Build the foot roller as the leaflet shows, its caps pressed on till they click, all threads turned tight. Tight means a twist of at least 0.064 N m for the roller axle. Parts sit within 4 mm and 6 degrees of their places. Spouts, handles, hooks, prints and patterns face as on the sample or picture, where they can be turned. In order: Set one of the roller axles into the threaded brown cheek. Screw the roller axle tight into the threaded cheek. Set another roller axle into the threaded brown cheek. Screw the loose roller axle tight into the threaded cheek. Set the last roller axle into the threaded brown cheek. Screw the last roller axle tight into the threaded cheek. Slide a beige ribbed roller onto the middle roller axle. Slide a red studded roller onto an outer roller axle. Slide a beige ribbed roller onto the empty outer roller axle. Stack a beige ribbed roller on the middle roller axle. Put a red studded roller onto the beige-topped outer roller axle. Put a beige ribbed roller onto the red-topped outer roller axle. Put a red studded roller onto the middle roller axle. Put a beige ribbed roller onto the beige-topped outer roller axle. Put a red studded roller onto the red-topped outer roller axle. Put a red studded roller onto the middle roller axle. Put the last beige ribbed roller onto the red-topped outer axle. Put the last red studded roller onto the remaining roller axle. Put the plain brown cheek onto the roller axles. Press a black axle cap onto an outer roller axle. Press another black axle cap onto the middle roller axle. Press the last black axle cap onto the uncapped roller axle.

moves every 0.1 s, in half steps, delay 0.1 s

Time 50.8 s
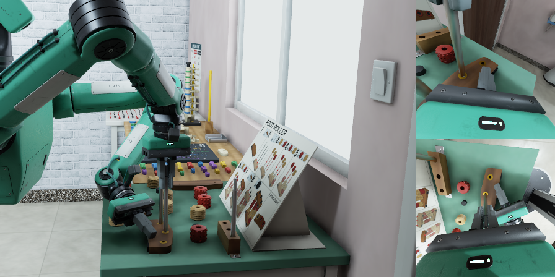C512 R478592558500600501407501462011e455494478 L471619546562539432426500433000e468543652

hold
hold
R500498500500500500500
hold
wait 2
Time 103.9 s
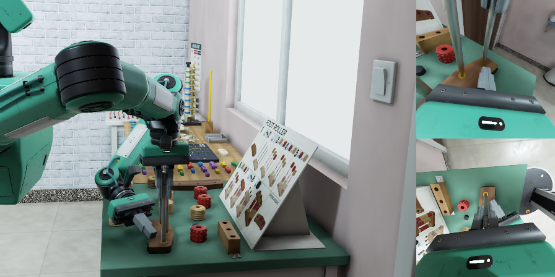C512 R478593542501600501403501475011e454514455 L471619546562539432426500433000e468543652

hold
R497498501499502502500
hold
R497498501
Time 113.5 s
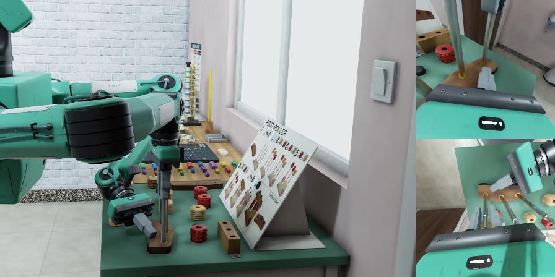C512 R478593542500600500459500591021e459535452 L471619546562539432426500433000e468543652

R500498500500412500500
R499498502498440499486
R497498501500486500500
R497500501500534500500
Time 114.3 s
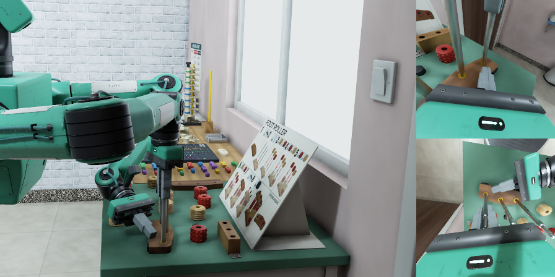C512 R478593542500600500461500592011e459535452 L471619546562539432426500433000e468543652

R499500502500614500500
R499500502500612500500e499484504
R498500499501614498500
R498500499498614499500
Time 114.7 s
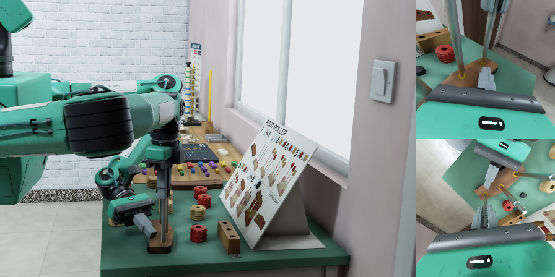C512 R478593542500600500540500592011e459533452 L471619546562539432426500433000e468543652

R498500499498614499500
R498500499500614500500e499486504
R498500499500614500500
R497500501498614499500
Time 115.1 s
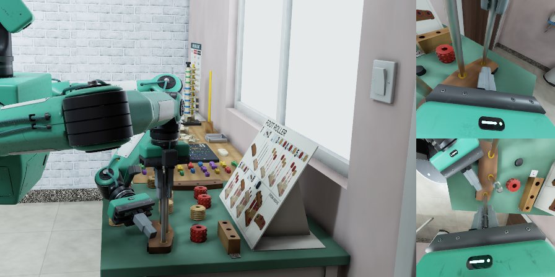C512 R478593542500600501590500543011e458530452 L471619546562539432426500433000e468543652

R498500499498614499500e500484506
R498500499500614500500
R497500501500614500500
R498500499500610500500e498484506
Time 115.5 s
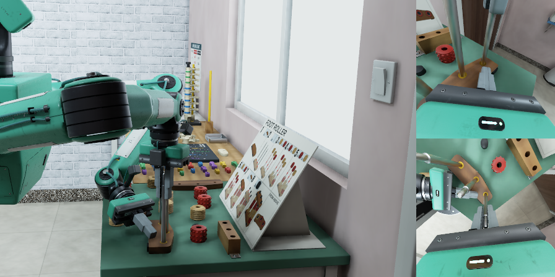C512 R478593542500600500589500454011e458527453 L471619546562539432426500433000e468543652

R498500499500592500500
R497500501498570499500
R497500501498558499500
R497500501500556500500
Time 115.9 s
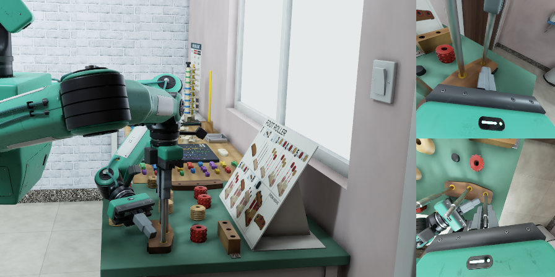C512 R478593542500600500546500411011e457524453 L471619546562539432426500433000e468543652

R497500501500558500500e499490504
R497500501500558500500
R497500501500558500500
R497500501500556500500
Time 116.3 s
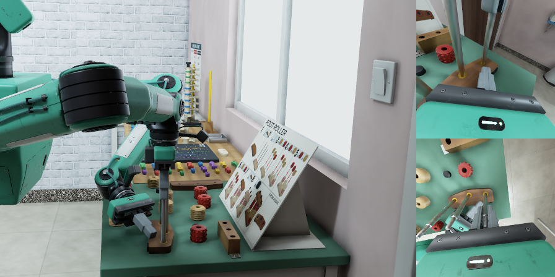C512 R478593542500600500511500401011e456522453 L471619546562539432426500433000e468543652

R499500502498556499500
R499500502498556499500e502488507
R500500500500558500500
R498500499500554500500
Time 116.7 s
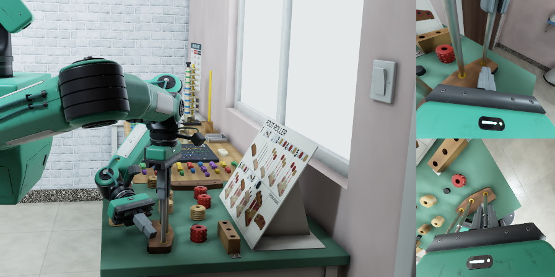C512 R478594542500600500467500406011e456521454 L471619546562539432426500433000e468543652

R500500500500534500500
hold
hold
R498500499500502500515
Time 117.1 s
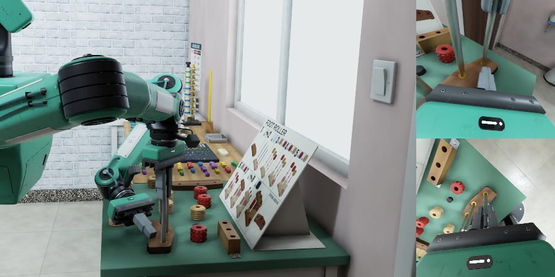C512 R478594542500600500448500414011e456520454 L471619546562539432426500433000e468543652

hold
hold
R499498502
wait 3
R500498500498498499500 L497502503
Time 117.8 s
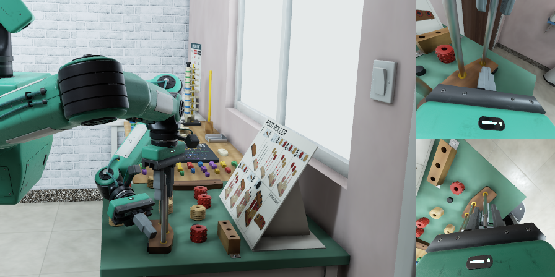C512 R478594542500600500448500415026e456520454 L471619546562539432426500433000e468543652

L496490505
L489472513
L475450525
R495498502 L463434541
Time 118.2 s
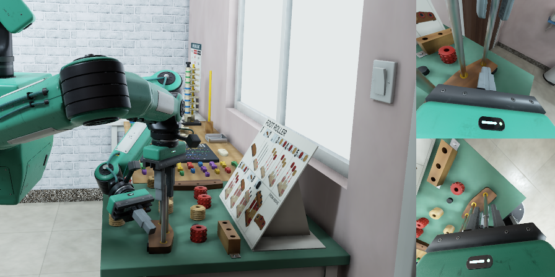C512 R478594542500600500448500414026e456520454 L470616548561541432426500433000e468540653

L459426551504500501500
L467424554513496511500e461386534
L478424552522490521540e442346518
L491432546531486531500e420322502
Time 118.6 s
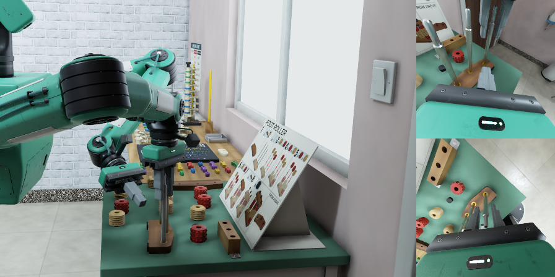C512 R478593543500600500448500414026e456519454 L463601558560548436427500432000e462524661

L499442542538484536500e396312482
L504450536534486534500e387330465
L501462524522488526500e404376461
L501472520516490521500e419408460
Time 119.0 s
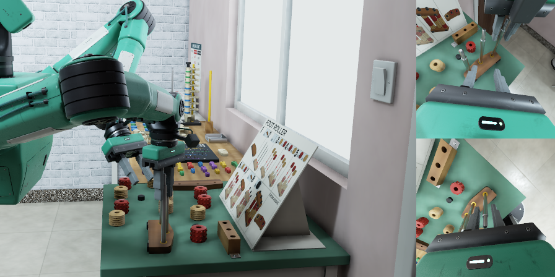C512 R478594542500600500448500414026e456520455 L463589566551573456434501425040e443487658

L499480519514492518500e424424454
L499478519514494518500e416424440
L499476519515494516500e415432436
L500474517513492516500e429450449
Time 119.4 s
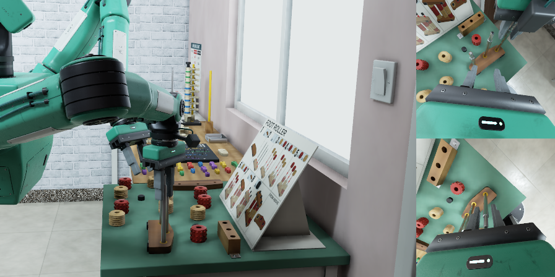C512 R478594542500600500448500414026e456520455 L463586570544583465438500422040e425470648

R499488502 L504470519514490518500e476488508
R499472502 L501466524517488524500e523524564
R500462504 L499466532520488531500e545540584
R497460503 L496464539519488533500e542540570
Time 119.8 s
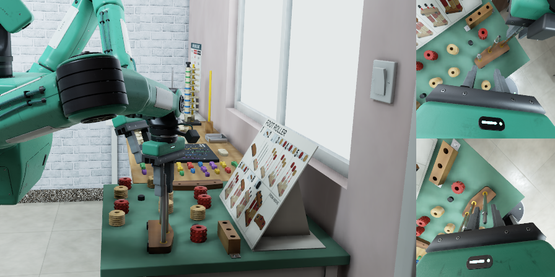C512 R478590542500600500448500414026e456518454 L464578574532592479444500417040e418465649

R488446504499496497500 L495462554518480531500e534542573
R474438507498494495500 L496464573515470527500e516538577
R447460521495488492500 L499476598508460518500e498538589
R426496532492484486540 L503486610503456508500e485538601
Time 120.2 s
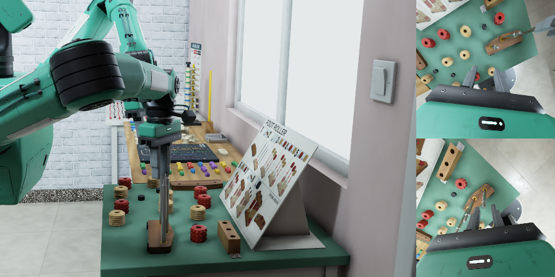C512 R475579543503600499451501413026e453513454 L463571586514599493459500409040e424473665

R418520541489478483540 L503494617502454501500e482552615
R426532549491476479540 L503496615501454498500e479564616
R457540563492472476540 L503496615501454498500e471568611
R490546577491468473540 L506494614502454501500e466568600
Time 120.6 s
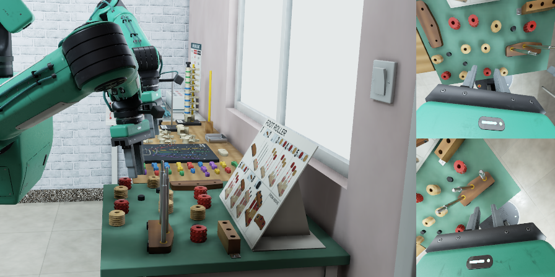C512 R459584552517598494465500406027e456507464 L464569610514599498491499400040e419483688

R515550589492464471531 L504494613502454501500e461572592
R527552598495464468500e539500633 L504494613501454498500e451568584
R531552599498464467500 L504492613502454494500e449570577
R529548599498462465500 L505484611505454491500e446564567
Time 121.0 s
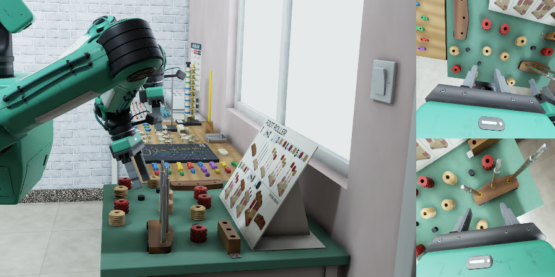C512 R463595572539592495490499401067e465505490 L465568634514599502523499403040e410498708

R529548599503462465500 L508474608510456478500e444562556
R531550599505462465500 L513460606519458462500e440548546
R529548597507464466500 L514448604528460455500e450540535
R525542591508468469500 L511446594532464456500e465534525
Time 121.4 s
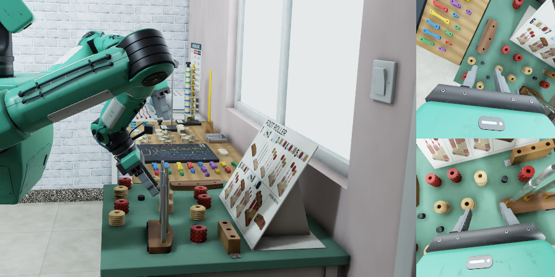C512 R469606593560580510517499401067e469509515 L467562657529594517552499415040e397511721

R519530567507476477500 L510456570525472467500
R512518541505484487500 L505470543517482477500
R507506515503492493500 L502482516
L499494502506498496500
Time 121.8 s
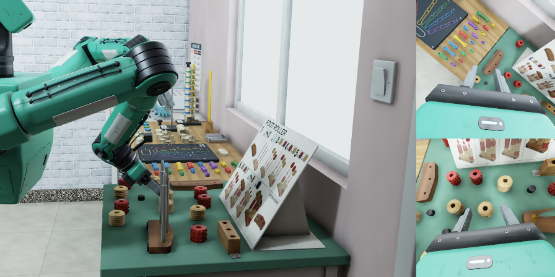C512 R472612606568570522532499405067e470516529 L469555671543583537566499425040e391516725

L499496497503500499500
L499498497
hold
hold
hold
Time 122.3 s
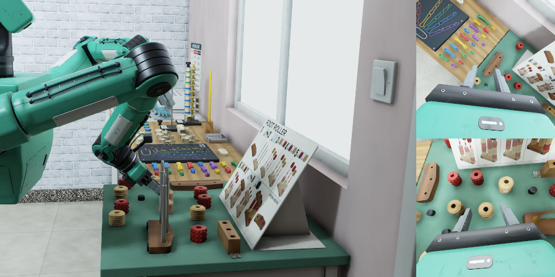C512 R473612606568569523532499405067e470517529 L469555671543582538567500425040e391516725

hold
hold
R500500496 L498498495
hold
L497498497
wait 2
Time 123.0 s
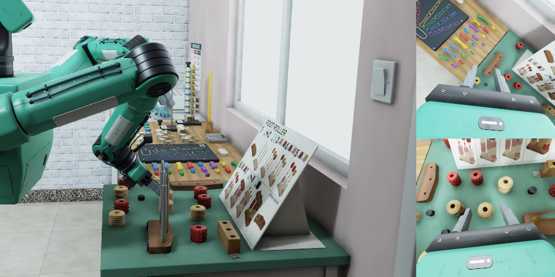C512 R473612605568569523532499405067e470517529 L469555671543582538567500425040e391516725

R506514502502500501500
R510532506
R514544508e510536514
R512544507e506530517
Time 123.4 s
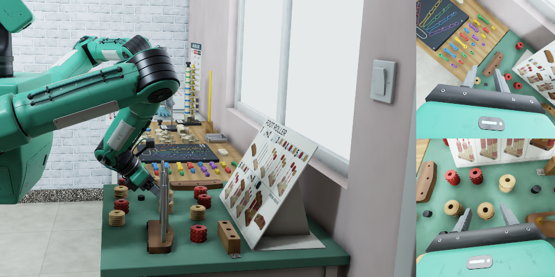C512 R474616606568569523532500405067e471520529 L469555671543582538567500425040e391516725

R509534504
R504520500 L497498497
R501508498
hold
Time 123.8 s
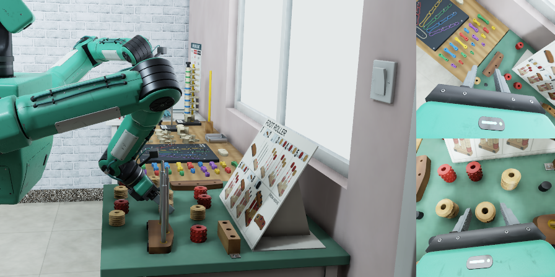C512 R477623607568569523532500405067e472525532 L469555671543582538567500425040e391516725

hold
R498498499500500500460
R498498499502500501460
R498498499502500501460
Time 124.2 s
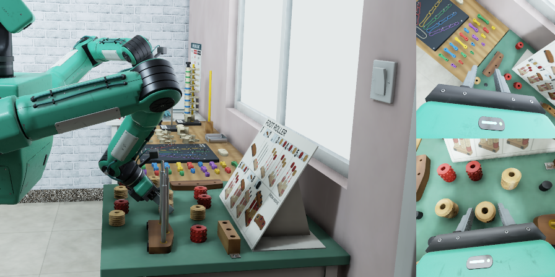C512 R477623607568569523532500405046e472525532 L469555671543582538567500425040e391516725

R499498497500500500490
R499498497500500500490
R499498497500500500490
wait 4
R497478497
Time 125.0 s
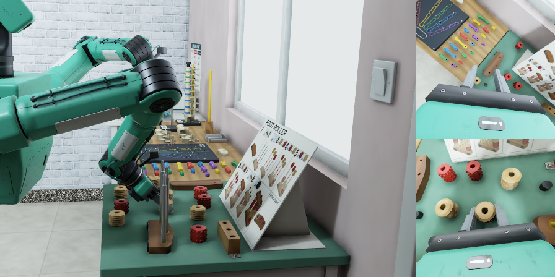C512 R477623607568570524532500405042e472525531 L469555671543582538567500425040e391516725

R497456492
R496430483500502500500e486444475
R497416475498504499500
R496404471498506499500
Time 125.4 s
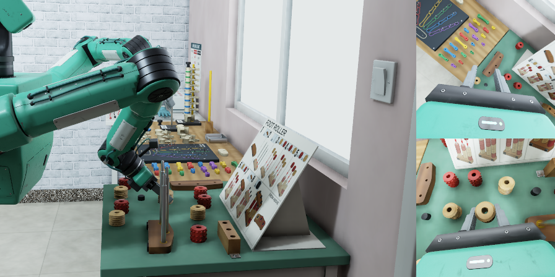C512 R476613605568570523532500405042e471519528 L469555671543582538567500425040e391516725

R498400465500506500500e478434445
R499400463500506500500e473430442
R499398463501506498500e467432440
R499400463500506500500e463438439
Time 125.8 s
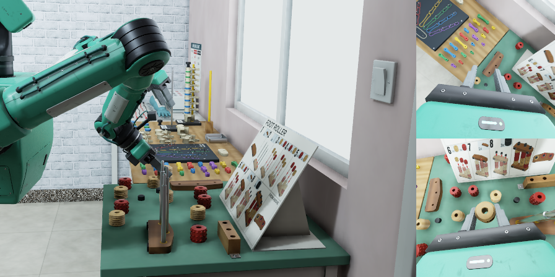C512 R476595599569570520528500404042e466504517 L469555671543582538567500425040e391516725

R500402461500506500500e464444437
R499414452500508500500e465452435
R499430442500510500500e467464434
R500458427500514500500e473478432
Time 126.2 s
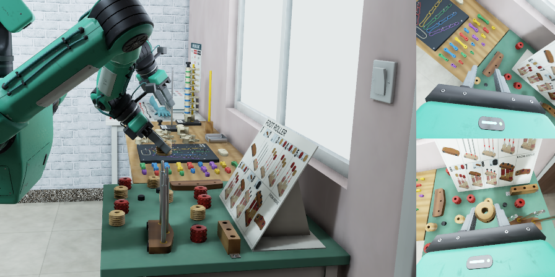C512 R476573590570570517523500403042e459492503 L469555671543582538567500425040e391516725

R500478416500514500500e479490432
R499494431500512500500e486498447
R498498454500508500500
R499500480498504499500
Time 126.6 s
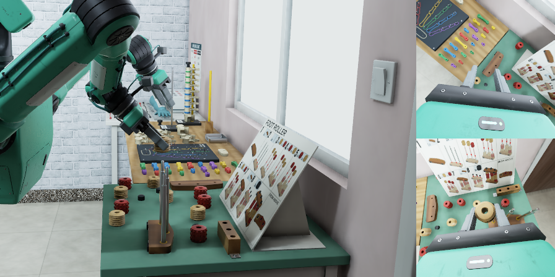C512 R476569575571570511514501401042e454489489 L469555670543582538567500425040e391516725

R498498493
hold
hold
hold
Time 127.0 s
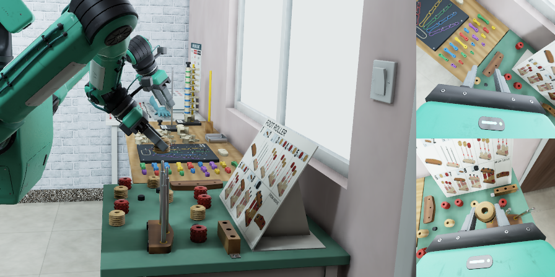C512 R476569574571570509513500401042e453489488 L469555671543582538567500425040e391516725

R504500478
R510504457
R517508440e489516434
R517510434e487518429
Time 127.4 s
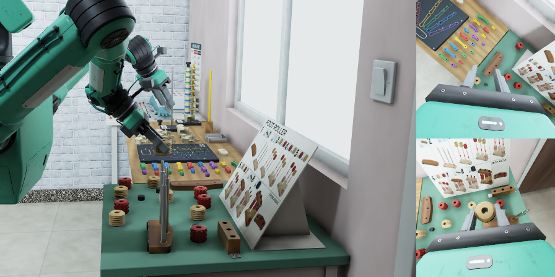C512 R478570569571570509514500401042e453490483 L469555671543582538567500425040e391516725

R514510446e491520441
R508514462e497518463
R503522480e505516487
R501528492e515518501
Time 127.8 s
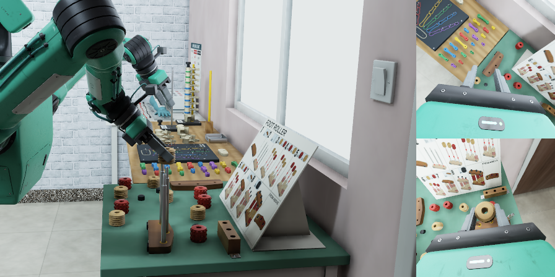C512 R481573559571570510514500401042e451493471 L469555670543582538567500425040e391516725

R499540497e525524512
R498554499e531530518
R498570499e539542526
R498582499e547554529
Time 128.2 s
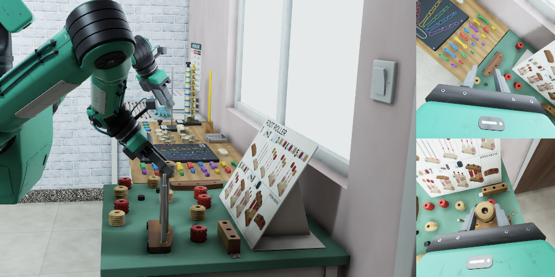C512 R481581558571570509513500401042e455498473 L469555671543582538567500425040e391516725

R498592499e552564533
R498598499e550572536
R498598499e546576530
R498594499e539576526
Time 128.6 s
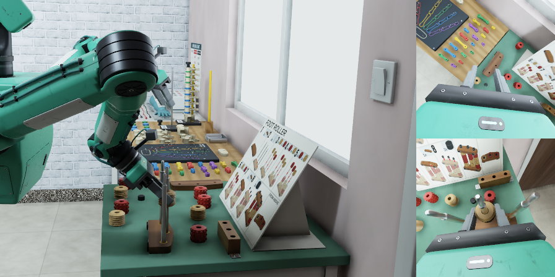C512 R481603558571570509513499401042e465510480 L469555670543582538567500425040e391516725

R498574499e529562520
R498554499e520546516
R498530499e512526509
R498512499e505512504
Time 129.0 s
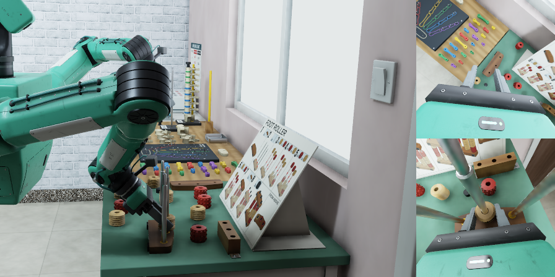C512 R481618558571570509513499401042e471524485 L469555671543582538567500425040e391516725

R498502499e501504503
R498500499502500501510e500502496
R499498497502500501509e498500499
R499498497
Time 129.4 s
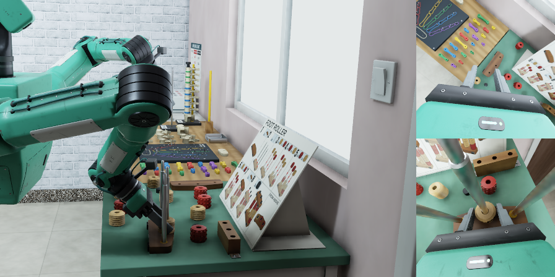C512 R481619559571570509513500401051e472525485 L469555671543582538567500425040e391516725

hold
hold
hold
R482482495
R464466495
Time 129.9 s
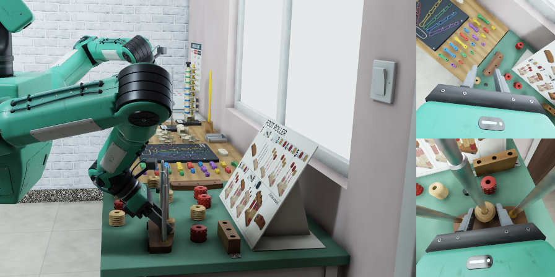C512 R481619558571570510513500401051e472525485 L469555671543582538567500425040e391516725

R447456499
R440454511e498474533
R440470539e509486572
R447490565501502498517e519508606
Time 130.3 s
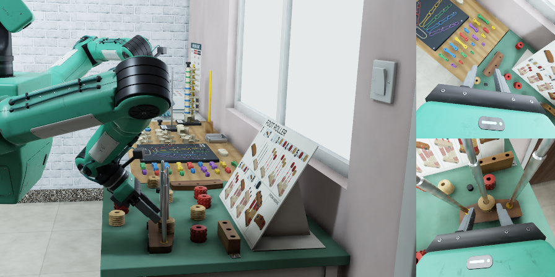C512 R472611559571570510513500401051e471521488 L469555670543582538567500425040e391516725

R455506584e520526621
R470510589500502500500e512530614
R501510588500502500500e506524586
R531506582500502500500e503514555
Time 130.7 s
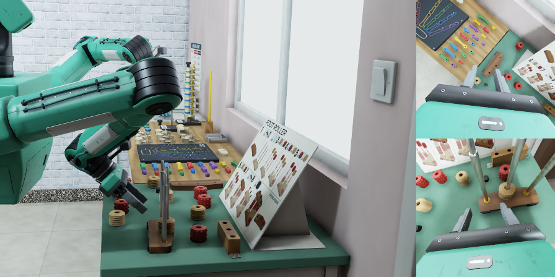C512 R463611575572569509512500401068e475524511 L469555671543582538567500425040e391516725

R556502577500502500500e500508534
R570500576500502500500e497504529
R576498576501502498500
R576498576501502498500
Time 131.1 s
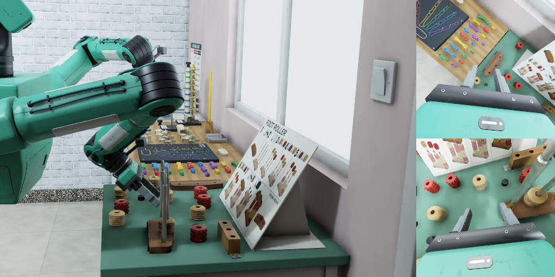C512 R473612592572570507510499401068e475526521 L469555670543582538567500425040e391516725

R575498574502502501500
R577498574502502501500e498518540
R573498573501502498500e496516545
R566498568501502498500e494516543
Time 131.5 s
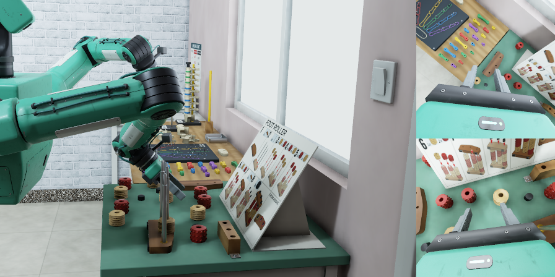C512 R489612608572570505508500400068e474529528 L469555671543582538567500425040e391516725

R550498549
R532496529
R515496512
hold
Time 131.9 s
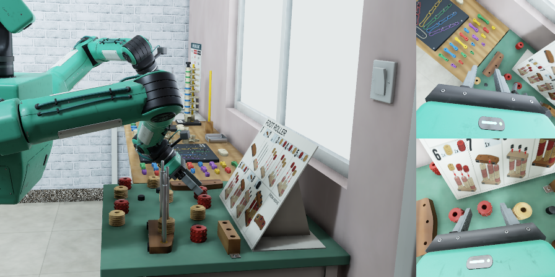C512 R500612620572569504507499400068e473532535 L469555671543582538567500425040e391516725

hold
hold
hold
R507516498
R515534499
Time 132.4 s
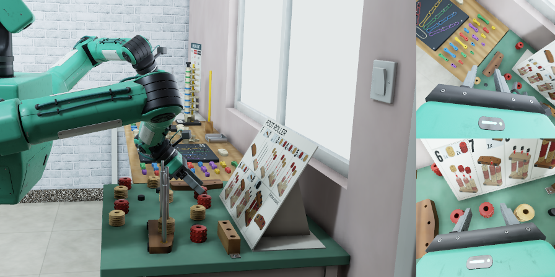C512 R500612620572569505507500400068e473532535 L469555671543582538567500425040e391516725

R519546501
R517544500
R511536500
R507520498
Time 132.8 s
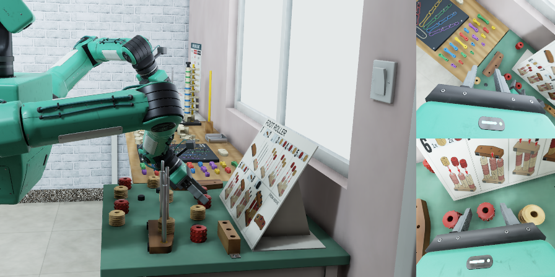C512 R503619621572569505507500400068e474538537 L469555671543582538567500425040e391516725

hold
R499500497
R498498499502502501460
R498498499502502501460
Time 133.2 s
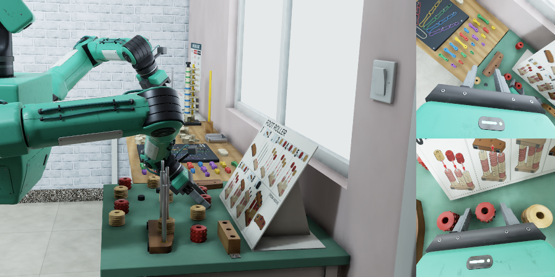C512 R505623621572569505507500400068e474540537 L469555671543582538567500425040e391516725

R499498497500500500460
R499498497500500500460
R499498497500500500490
R499498497500500500490
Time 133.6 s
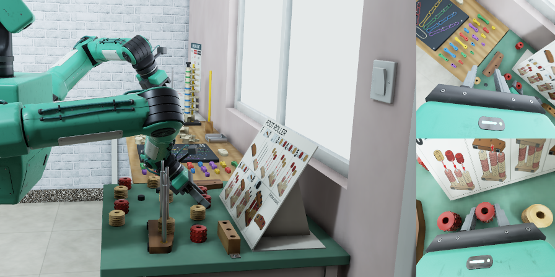C512 R505623621572569505506500400042e474541537 L469555671543582538567500425040e391516725

R499498497500500500490
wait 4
R496480494500498500500e499484497
R494460487500494500500e500466483
R496440466500488500500
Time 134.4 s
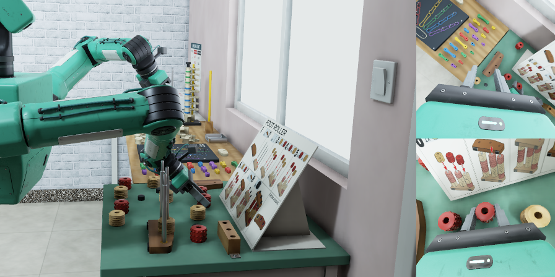C512 R505621620572569505507500400042e474539537 L469555671543582538567500425040e391516725

R498432444500480500500
R503430426500474500500
R504430416500472500500e497438379
R503432413500472500500e487438371
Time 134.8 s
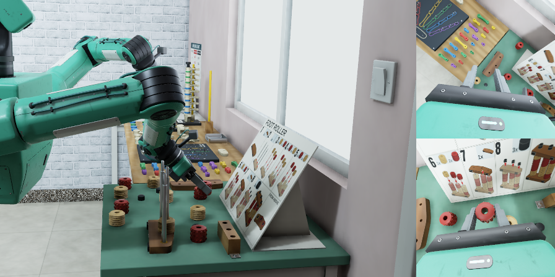C512 R505608608570569516522500403042e475528521 L469555670543582538567500425040e391516725

R503430413500470500500e477444369
R501432413499470502500e467452368
R499432414499470502500e458456368
R490436413500470500500e449462369
